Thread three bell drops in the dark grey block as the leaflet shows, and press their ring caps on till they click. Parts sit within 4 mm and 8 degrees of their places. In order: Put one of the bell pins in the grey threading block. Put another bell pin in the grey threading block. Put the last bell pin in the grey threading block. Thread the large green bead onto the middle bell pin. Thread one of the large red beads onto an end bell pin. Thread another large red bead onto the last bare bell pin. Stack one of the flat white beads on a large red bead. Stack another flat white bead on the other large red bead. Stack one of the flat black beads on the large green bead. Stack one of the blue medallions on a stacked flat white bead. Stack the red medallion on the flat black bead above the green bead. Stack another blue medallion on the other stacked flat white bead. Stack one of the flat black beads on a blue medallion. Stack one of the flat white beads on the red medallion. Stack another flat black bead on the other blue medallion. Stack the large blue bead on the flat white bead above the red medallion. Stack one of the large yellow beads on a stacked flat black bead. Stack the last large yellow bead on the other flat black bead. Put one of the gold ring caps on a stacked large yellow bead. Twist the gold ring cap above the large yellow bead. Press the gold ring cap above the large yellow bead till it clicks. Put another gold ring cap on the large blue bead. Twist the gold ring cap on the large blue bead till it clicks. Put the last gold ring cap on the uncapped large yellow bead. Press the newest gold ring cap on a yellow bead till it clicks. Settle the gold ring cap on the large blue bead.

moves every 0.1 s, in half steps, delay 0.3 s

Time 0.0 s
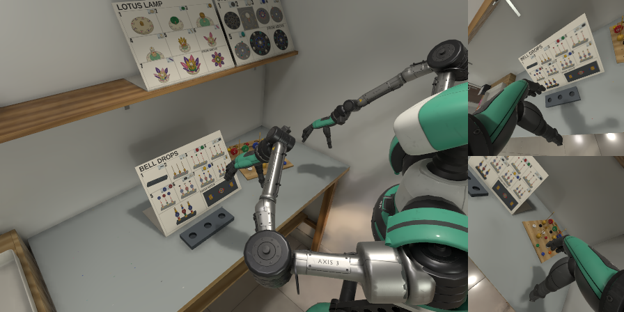C534 R594661515500600500413500548096t515488623i521606624m504606625r487607622l472604602e666557467 L511644431500600500588500453096t515512623i521394624m504394625r487393622l472396602e519622338

hold
R497498500
R490498500501500506500
R474494500503500515500
R459490503506500525500
R445484508509502530500
R437480511513508536500e524542524
R435474515513514538500e530554529
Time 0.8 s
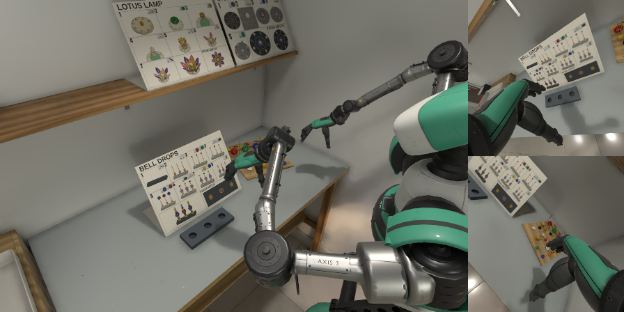C534 R591661515495600501413495548096t515488623i521606624m504606625r487607622l472604602e668559468 L511644431500600500588500453096t515512623i521394624m504394625r487393622l472396602e519622338

R440476521514520537500e532568533
R446480523514526531500e527580537
R457492519508532522500e521590537
R467506512504534508500e514596537
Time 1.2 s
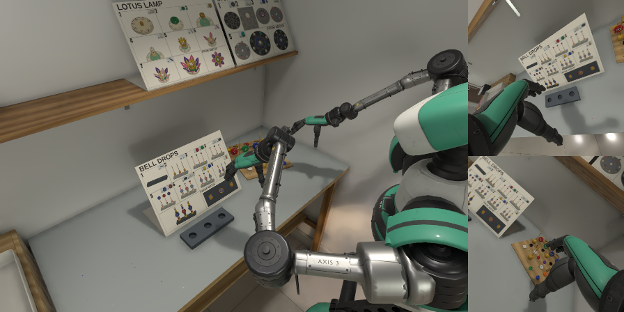C534 R578656518472595509420471552096t515488623i521606624m504606625r487607622l472604602e673567473 L511644431500600500588500453096t515512623i521394624m504394625r487393622l472396602e519622338

R478522498495532493500e507596533
R487524487489524481500e496588527
R498500493490514474500e496564518
R509468505492506471500e498540509
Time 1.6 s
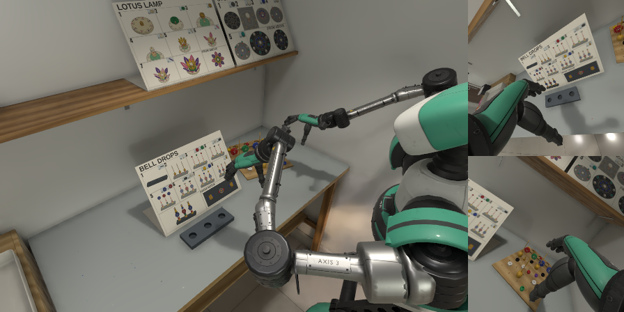C534 R568655522461589523438456565096t515488623i521606624m504606625r487607622l472604602e677585480 L511644431500600500588500453096t515512623i521394624m504394625r487393622l472396602e519622338

R515450504491496473500e503524502
R515448491490486474500e502518501 L501500498
R511448480487480477500e499512502
R506448469487474482500e499510502
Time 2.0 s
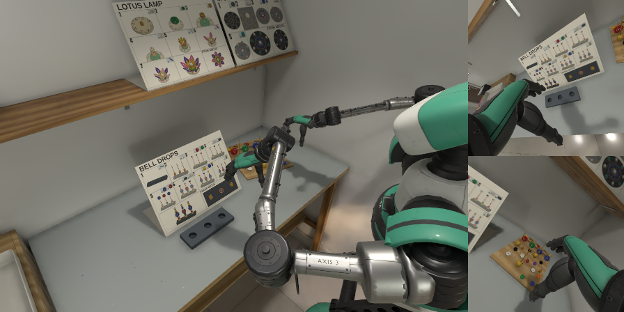C534 R568655521479596520440472575096t515488623i521606624m504606625r487607622l472604602e677598484 L511644431500600501588500453096t515512623i521394624m504394625r487393622l472396602e519621338

R505452465487470484500e498512503
R503454464489470488500e495510503
R503460467490472490500
R504470473492478494500
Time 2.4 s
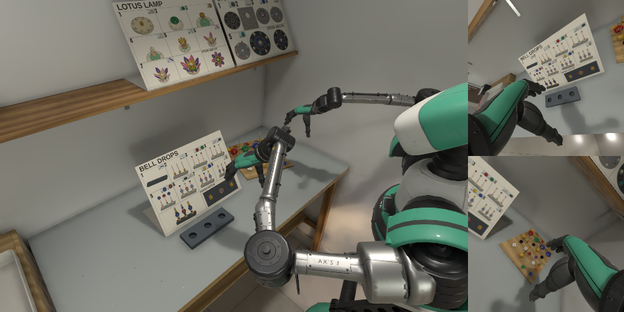C534 R571645517493599509427489568096t515488623i521606624m504606625r487607622l472604602e677601485 L511644431500600500588500453096t515512623i521394624m504394625r487393622l472396602e519622338

R502476478495482496500
R501486486497490498500
R501494496498496499500
R500498500
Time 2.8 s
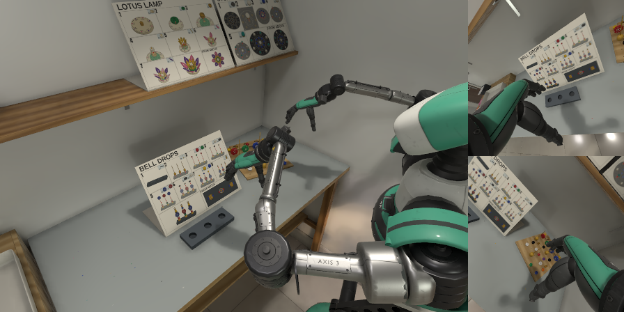C534 R572636510499600501415499552096t515488623i521606624m504606625r487607622l472604602e676603485 L511644431500600500588500453096t515512623i521394624m504394625r487393622l472396602e519622338

hold
hold
L495498478
L489494453
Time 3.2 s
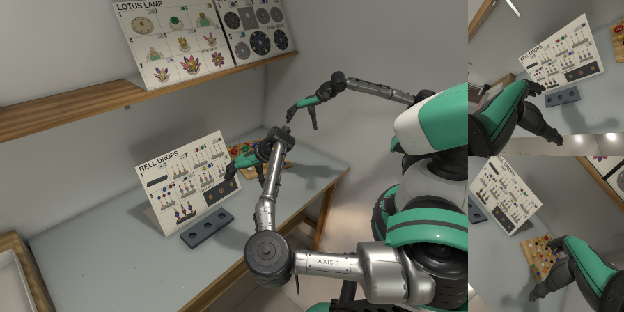C534 R572634508500600500412500548096t515488623i521606624m504606625r487607622l472604602e676603485 L511644431500600500588500453096t515512623i521394624m504394625r487393622l472396602e519622338

L483490422
L477488400
L474488388
L476486386e508492387
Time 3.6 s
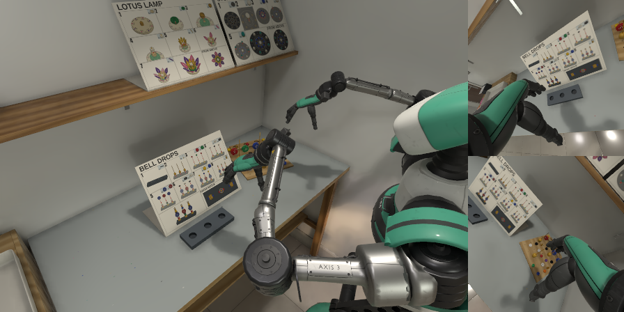C534 R572634508500600500412500548096t515488623i521606624m504606625r487607622l472604602e676603485 L510644425500600501588500453096t515512623i521394624m504394625r487393622l472396602e518622333

L476486386e517486386
L474486388e527484386
L474488388
L473486386498500499500
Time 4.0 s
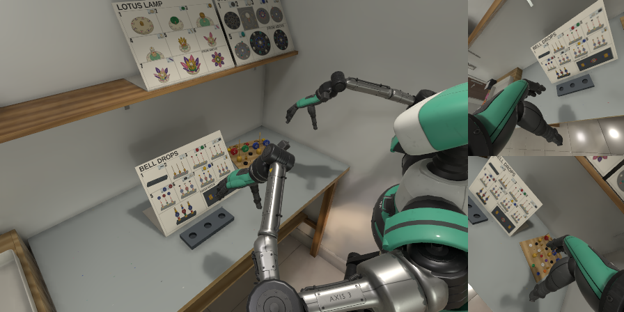C534 R572634508500600500412500548096t515488623i521606624m504606625r487607622l472604602e676603485 L505641401499600501588501453096t515512623i521394624m504394625r487393622l472396602e519622312

L474486385
L474486388
L477488394498500499500
L479488407
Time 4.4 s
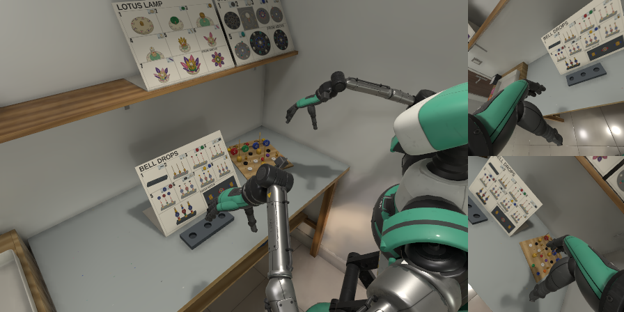C534 R572634508500600500412500548096t515488623i521606624m504606625r487607622l472604602e676603485 L500638378500600501588501453096t515512623i521394624m504394625r487393622l472396602e526619287

L485492432
L489494456
L493498479
L498498493
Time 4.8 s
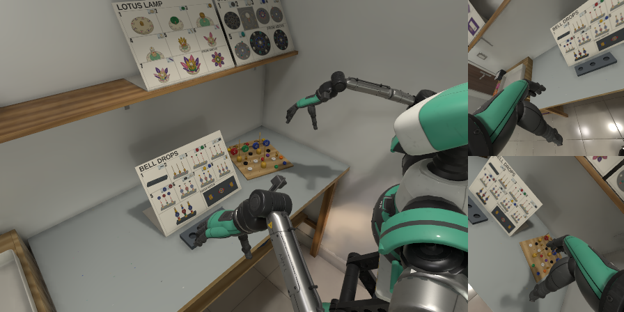C534 R572634508500600500412500548096t515488623i521606624m504606625r487607622l472604602e676603485 L495636357500600500588500452096t515512623i521394624m504394625r487393622l472396602e542610268

R500500500 L500500500
hold
hold
B505499504
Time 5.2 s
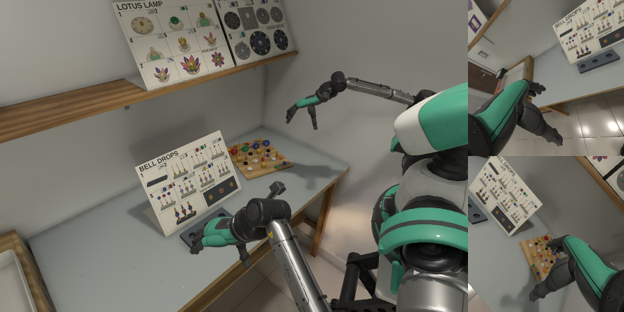C534 R572634508500600500412500548096t515488623i521606624m504606625r487607622l472604602e676603485 L495635353500600500588500452096t515512623i521394624m504394625r487393622l472396602e547607264

B513496510
B522494516
B529492521
B536490526
B539489529
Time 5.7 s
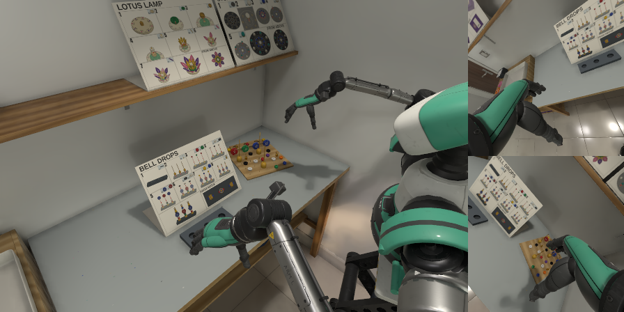C534 R569634508500600500412500547096t515488623i521606624m504606625r487607622l472604602e673603488 L494635352500600500589501454096t515512623i521394624m504394625r487393622l472396602e547607264

B540489530
B539490529
B535490526
B529492522
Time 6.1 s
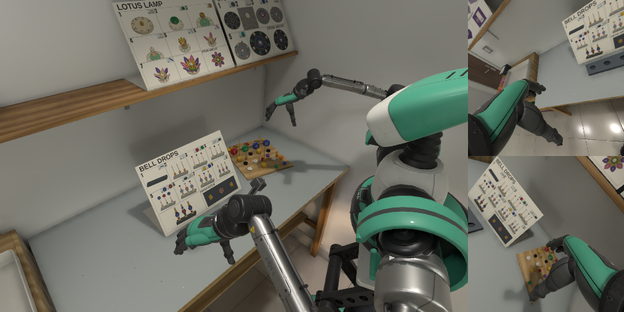C534 R548635515500600500409500540096t515488623i521606624m504606625r487607622l472604602e654603501 L484635354500600500592500460096t515512623i521394624m504394625r487393622l472396602e544607269

B522494517
B513497510
hold
hold
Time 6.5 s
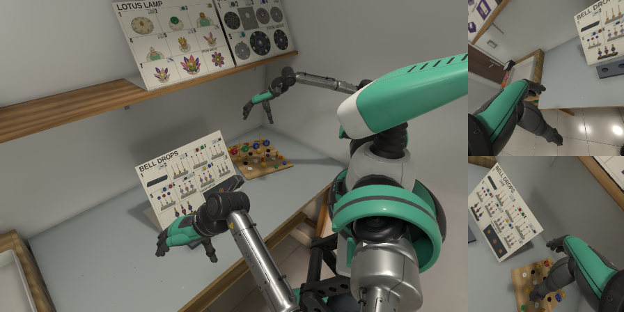C534 R525635520501600500406501533096t515488623i521606624m504606625r487607622l472604602e632603513 L474636354500600500594500467096t515512623i521394624m504394625r487393622l472396602e540607274

hold
hold
hold
hold
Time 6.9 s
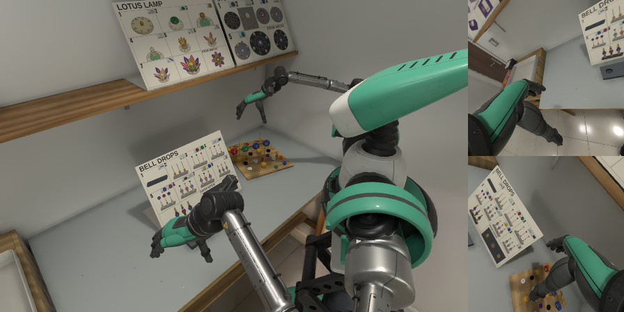C534 R521634520500600500405500532096t515488623i521606624m504606625r487607622l472604602e627603516 L472636353500600500595500469096t515512623i521394624m504394625r487393622l472396602e540607275

hold
hold
hold
R500508500e500504500 L500508500e500508500
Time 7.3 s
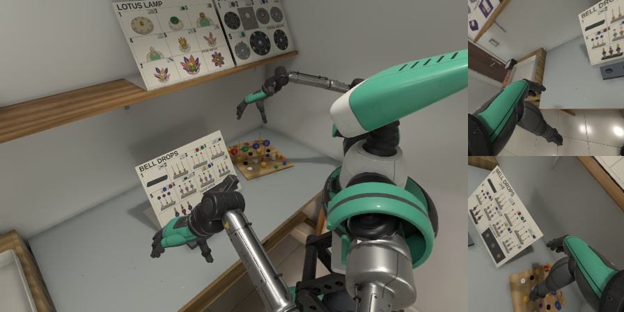C534 R521635520500600500405500532096t515488623i521606624m504606625r487607622l472604602e627603516 L472636353500600500595500469096t515512623i521394624m504394625r487393622l472396602e540607275

R498524501e500514500 L498524501e497522500
R497542500e500528500 L498542501e497538500
R497552500e502532499 L497552500e499544498
R498560501499500498500e503530497 L499560498499500498500e502542499
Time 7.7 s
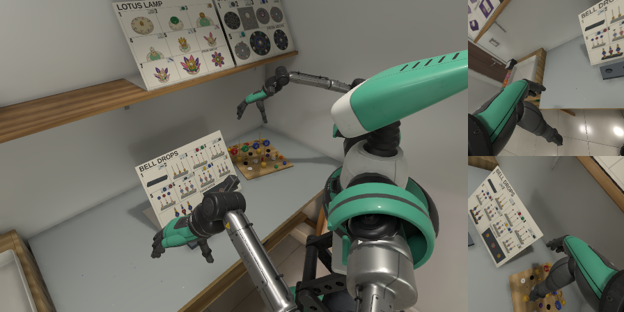C534 R521635520500600500405500532096t515488623i521606624m504606625r487607622l472604602e628603516 L472636353500600500595500469096t515512623i521394624m504394625r487393622l472396602e540608275

R500552500e502526496 L500550500e502536499
R500540500e502522496 L500540500e502530499
R500534500e502522496 L500536500e504526499
R502536499e503522495 L502536499e504524499
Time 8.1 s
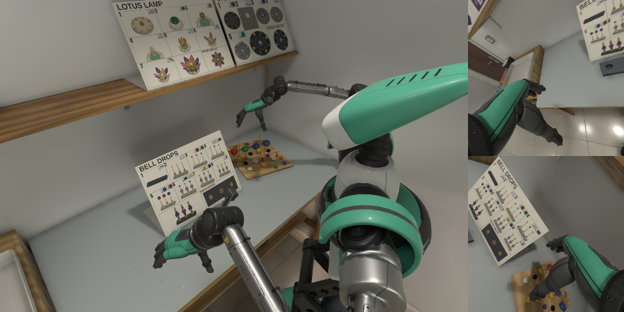C534 R521646520501600500405501532096t515488623i521606624m504606625r487607622l472604602e628609515 L472647353501600500595499469096t515512623i521394624m504394625r487393622l472396602e540616275

R502538499e505522493 L501538502e506524498
R503534500e503522492 L500534500e507522499
R503522500501500502500e503522492 L502522499501500502500e508518501
R502506499e503510495 L503506500e507506499
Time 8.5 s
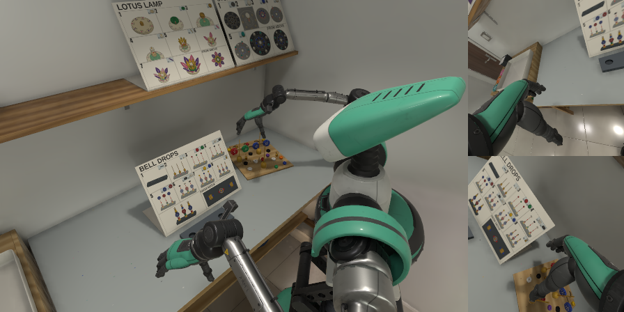C534 R521654520501600499405501532096t515488623i521606624m504606625r487607622l472604602e628614515 L472656353501600499595499469096t515512623i521394624m504394625r487393622l472396602e540622274

L502496499e506498498
hold
L502502499
hold
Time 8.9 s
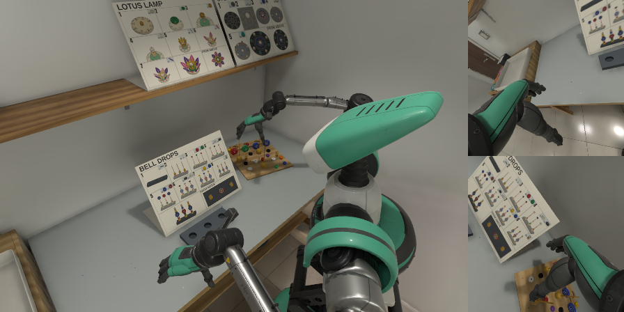C534 R521660520500600500405500532096t515488623i521606624m504606625r487607622l472604602e629618513 L472661353500600500595500469096t515512623i521394624m504394625r487393622l472396602e541625274

hold
Ri499500500m500491500r500498500
Ri497500500m500470494r500475500l501490505
Ri495500500m501447474r501445484l504460505
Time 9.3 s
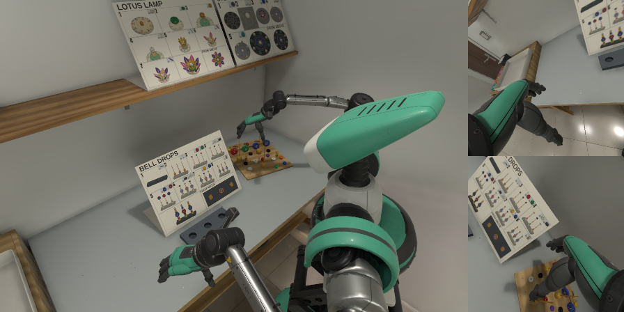C534 R521659520500600500405500532096t515488623i521606624m504606625r487607622l472604602e629617513 L472660353500600500595500469096t515512623i521394624m504394625r487393622l472396602e542625274

Ri495500500m502449453r502441459l507438484
Rm502470457r502462446l506448457
Rr501487462l503475456
Rr501498484l500497473
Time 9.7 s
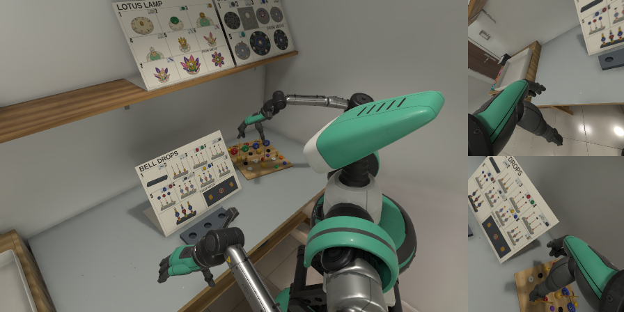C534 R521659520500600500405500532086t515488623i518606624m504574618r488578620l473590608e629617513 L472660353500600500595500469096t515512623i521394624m504394625r487393622l472396602e541625274

Rr501500496l500500493
Rm500500499l501500498
Rl501500498
R498502507500502500500t500504501i500490502l500501497
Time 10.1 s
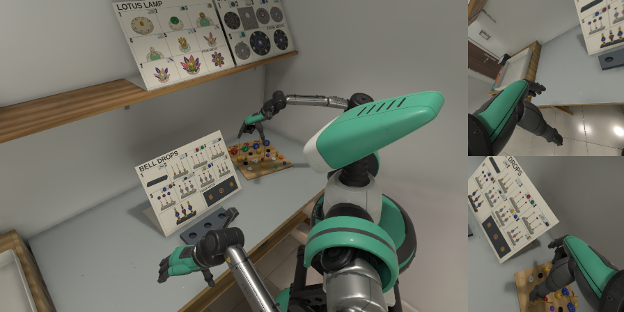C534 R521659520500600500405500532072t515488623i515605624m506544575r490540568l478538564e629617513 L472660353500600500595500469096t515512623i521394624m504394625r487393622l472396602e541625274

R494504521500508500500t500510501i500484501l500501498
R487510543501516502500t500511501i500484497
R480518565501524504500t500511500i500488491
R475522583501530504500t500510495i501489483
R471524592503534503500t500512488i501490486
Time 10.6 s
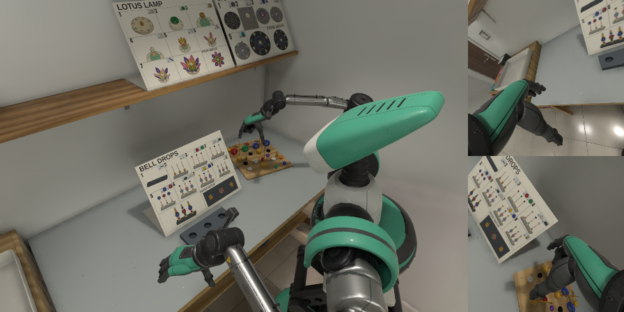C534 R520660522500600500406500534063t515492624i515596625m506544574r491540566l479539560e628618513 L472660353500600500595500469096t515512623i521394624m504394625r487393622l472396602e541625274

R470526593504536505500t500512484i501490492
R470528593504536505500t500510487i501490498
R473532588504534505500t501512493i501489500
R478538575504530505500t501510497i500495500
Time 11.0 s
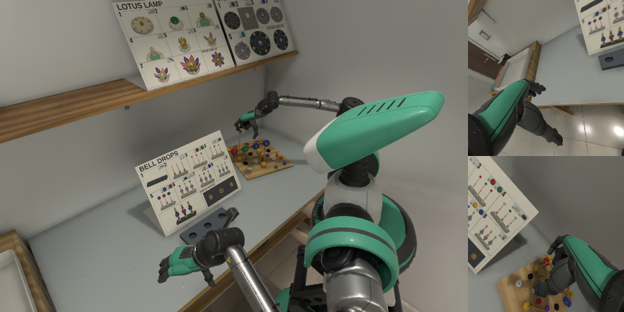C534 R515664538498600501415498552038t516508620i516578609m506544574r491540566l479539560e622625517 L472660353500600500595500469096t515512623i521394624m504394625r487393622l472396602e541625274

R484538557504522502500t501510499i500496500
R489534533503512500500t500501499i500498499
R495524512t500502498i501493497m500500498r500500498l500500498
R500512503t500499500i500499500m500499500r499500500l501500500
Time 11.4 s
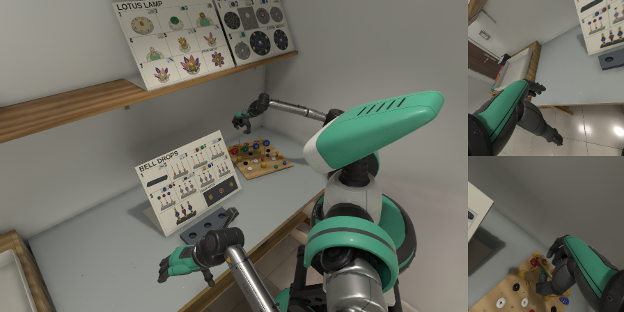C534 R509671556496600503430495571018t516522607i517567608m506544574r491540566l479539560e611639520 L472660353500600500595500469096t515512623i521394624m504394625r487393622l472396602e541625274

Rt501503501m500500501l500500501
R500500500501500502500t501503501r500500501l500500501
Rt501504499i501496499m500500499r500500499l500500499
Rt500501500i500500501m499500500r501500500l501500500
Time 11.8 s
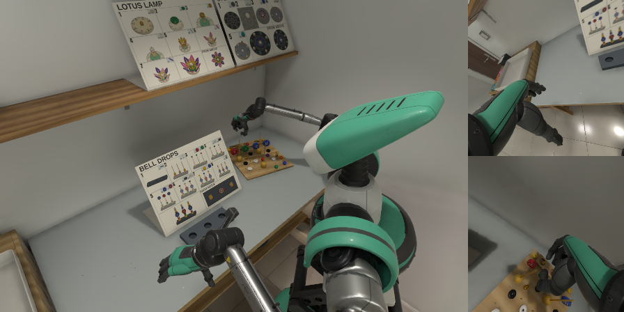C534 R508676560496600504434494574012t517526605i518562606m506544573r490540565l479539559e609643520 L472660353500600500595500469096t515512623i521394624m504394625r487393622l472396602e541625274

Rt500501500i500501500m499500500r500499500
Rm500500501r500500501l500500501
hold
hold
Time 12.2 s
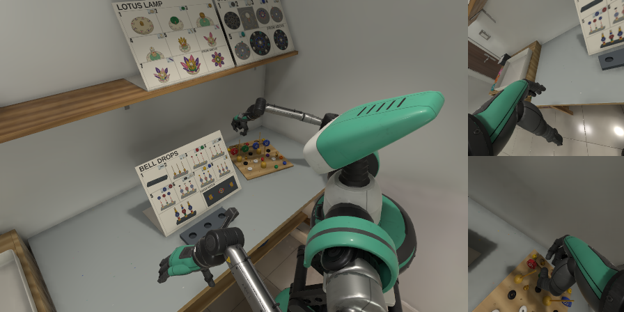C534 R508676560495600505434493574009t518529606i518562607m506543574r490540566l479539559e609642520 L472660353500600500595500469096t515512623i521394624m504394625r487393622l472396602e541625274

R503512497
R505524496
R505532493
R503534495
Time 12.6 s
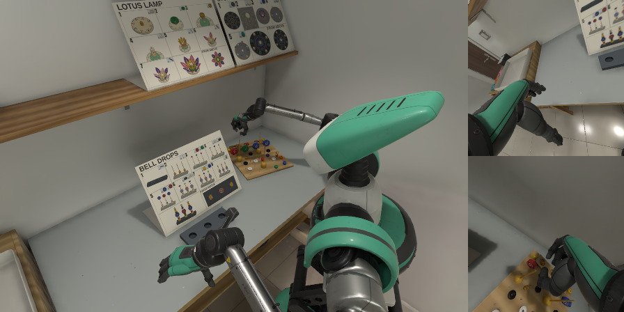C534 R508676560495600505434493574009t517530606i518565608m506543574r490540567l479539560e609642520 L472660353500600500595500469096t515512623i521394624m504394625r487393622l472396602e541625274

R503536497
R500536500
R500534500 L500500500
R500528500
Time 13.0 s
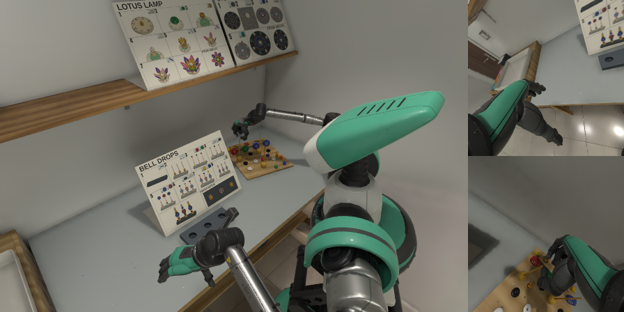C534 R509683559496600505434493575009t517530606i518565608m506543574r490540567l479539560e611641520 L472660353500600500595500469096t515512623i521394624m504394625r487393622l472396602e541625274

hold
R500504500
R500500500
hold
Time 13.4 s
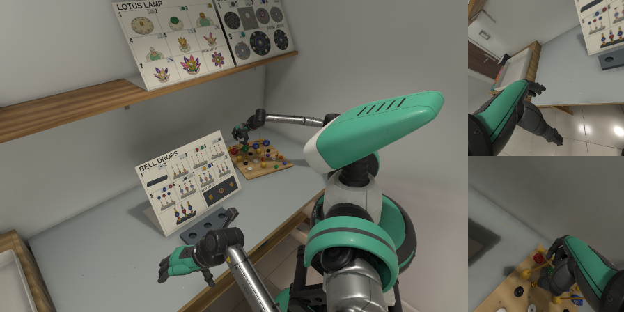C534 R509690559496600505434493575009t517530606i518565608m506543574r490540567l479539560e611642520 L472660353500600500595500469096t515512623i521394624m504394625r487393622l472396602e541625274

Rt500503500i500497500
Rt500505500i500495500
hold
Ri501495500
Ri501495500
Rt500501500i501495500
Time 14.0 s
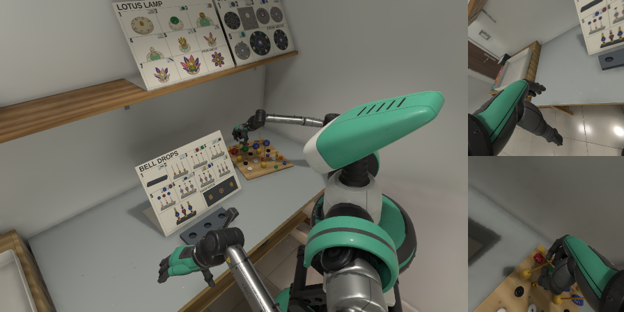C534 R509690559495600505434493575004t517533606i518562608m506543574r490540567l479539560e611642520 L472660353500600500595500469096t515512623i521394624m504394625r487393622l472396602e541625274

Rt500502500i500495500
Rt500503500i500495500
Rt500503500i500496500
Rt500503500
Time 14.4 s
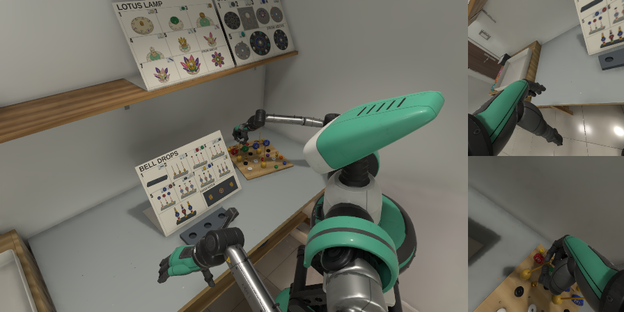C534 R509690559495600505434493575000t517535606i519556608m506543574r490540567l479539560e611642520 L472660353500600500595500469096t515512623i521394624m504394625r487393622l472396602e541625274

Rt500499499i500499499r500500499l500500499
Rt500500498i500498498m500500498r500500497l500500498
Rt501502498i501496498m500500497l501500497
Rm500500497r500500497
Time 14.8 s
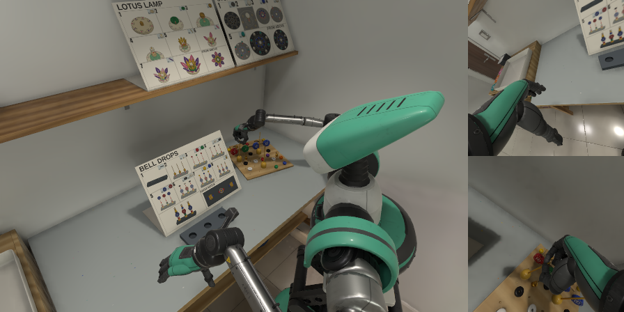C534 R509690559495600505434493575000t517537607i519553609m506543574r490540567l479539560e611642520 L472660353500600500595500469096t515512623i521394624m504394625r487393622l472396602e541625274

Rm500500497r500500497l501501498
Ri500498499m500500497l500501498
Rt500503499r500501498
R500496500l500500499
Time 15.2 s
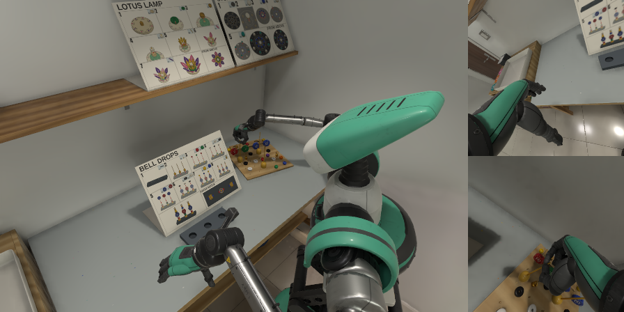C534 R509690559495600505434493575000t518537606i519552608m506543571r490540563l479539557e611642520 L472660353500600500595500469096t515512623i521394624m504394625r487393622l472396602e541625274

R500482497
R504464489
R510452462
R519450433497498497500
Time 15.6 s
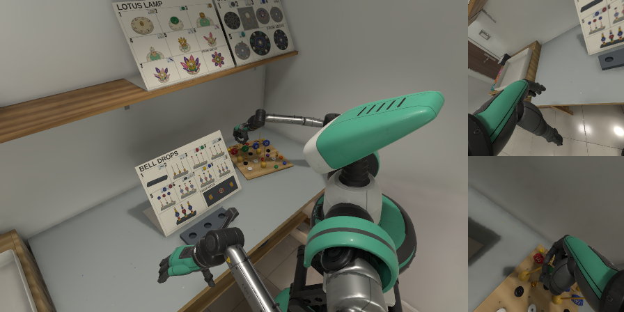C534 R509689559496600505434493575000t518537606i519552608m506543569r490541561l479540555e611642520 L472660353500600500595500469096t515512623i521394624m504394625r487393622l472396602e541625274

R524456409496496495500m500501499
R527464397496496495500r500501499l500500499
R527468391496496495500t500503499i500497498m500500498
R525470393496496495500r499501498
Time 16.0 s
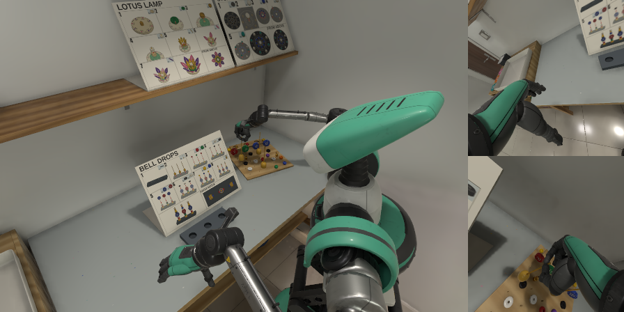C534 R512680550496600504433494574000t518537606i519552608m506543569r490541561l479540555e614636520 L472660353500600500595500469096t515512623i521394624m504394625r487393622l472396602e541625274

R518472391496496495500i501497498m500500499l500501499
R509476389496496495500
R495482388495494497500
R482486391493494495500e421618519
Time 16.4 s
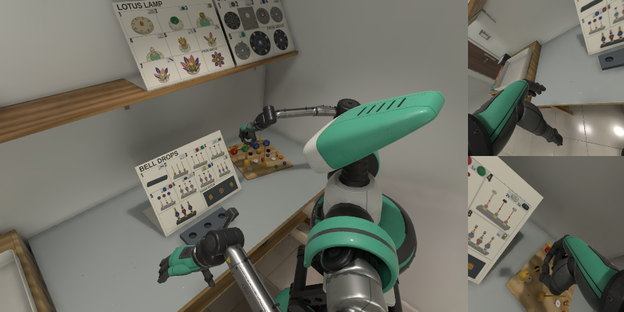C534 R517673527499600503431497572000t518537606i519552608m507544567r490542559l478540554e620625518 L472660353500600500595500469096t515512623i521394624m504394625r487393622l472396602e541625274

R467492393493496495500e383640509
R455494394495496494500
R443498396496494495500e358580481
R436500399496494495500e368530477
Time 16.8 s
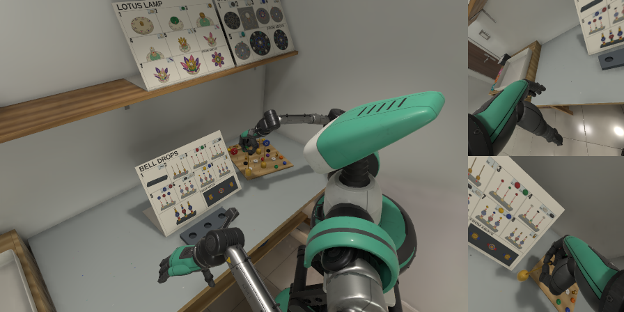C534 R516669504501600500428501570000t517537606i520552608m507544567r490542559l478541554e613637520 L472660353500600500595500469096t515512623i521394624m504394625r487393622l472396602e541625274

R432504405496494495500e384496477
R426506410496494495500e394478473
R422510414495494497500e401470469
R420512418495496497500e409462466
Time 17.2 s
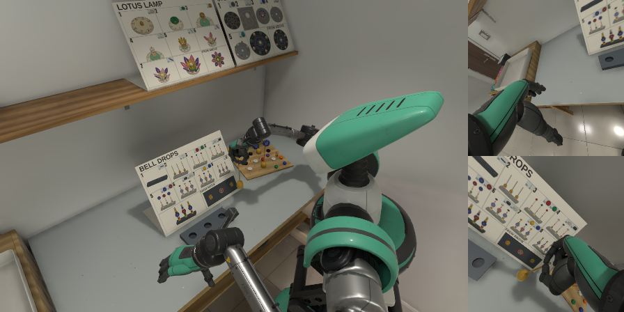C534 R504669483505600497426505567000t517537606i520552608m507544567r490542559l478541554e585655517 L472660353500600500595500469096t515512623i521394624m504394625r487393622l472396602e541625274

R420514421496496498500e415468458
R417510421496496498500e416480446
R417512421494496500500
R417514421493494498500
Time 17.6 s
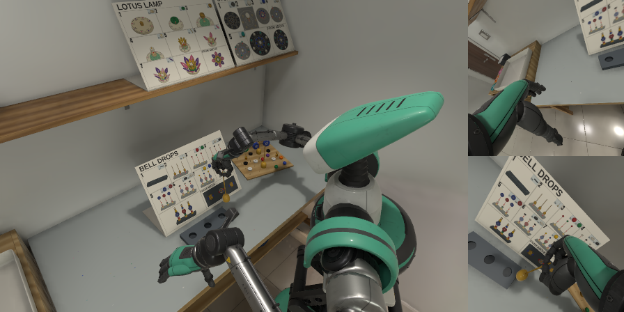C534 R488672465508600495424509565000t517537606i520552608m507544567r490542559l478541554e563649510 L472660353500600500595500469096t515512623i521394624m504394625r487393622l472396602e541625274

R416514422496494498500
R417518424496496498500
R425526430496496498500
R437534441494496500500
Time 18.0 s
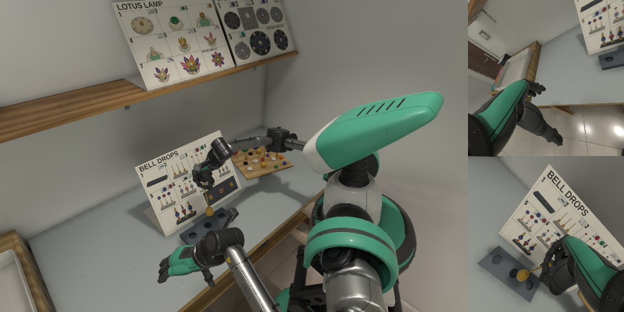C534 R471674449511599493422513561000t517537606i520552608m507544567r490542559l478541554e546646497 L472660353500600500595500469096t515512623i521394624m504394625r487393622l472396602e541625274

R459536462
R480532483
R495520497498500501500
Rt501502499i500498499
